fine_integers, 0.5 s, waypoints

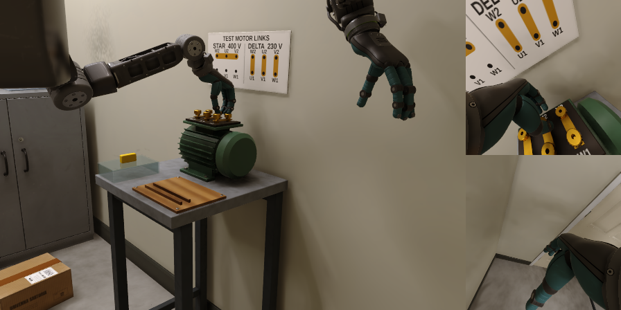R 628 -69 276, 3 3 -100, -7 -100 -3, 96, tips 15 -12 123, 21 106 124, 4 106 125, -13 107 122. L 573 498 188, 2 -8 -100, -97 -25 0, 24, tips 17 -26 125, 21 -65 125, 4 -65 125, -12 -65 122. Base. Camera 31 -580 370, 46 85 -26, 88 -47 2
62840,-6925,27643,-31106,1090,-504,9600,1493,-1203,12306,2112,10565,12424,394,10633,12532,-1255,10668,12163,57265,49769,18805,24472,-18855,1030,2400,1731,-2591,12471,2111,-6453,12521,447,-6530,12492,-1243,-6519,12179,0,0,0

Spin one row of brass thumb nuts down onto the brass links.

62873,-6711,27689,-31106,1082,-512,9600,1492,-1201,12307,2112,10562,12425,393,10631,12533,-1256,10666,12164,53828,57259,18956,24520,-18922,1027,2073,1428,-2940,12404,2097,-6458,12483,388,-6470,12481,-1270,-6497,12119,-19,-8,3
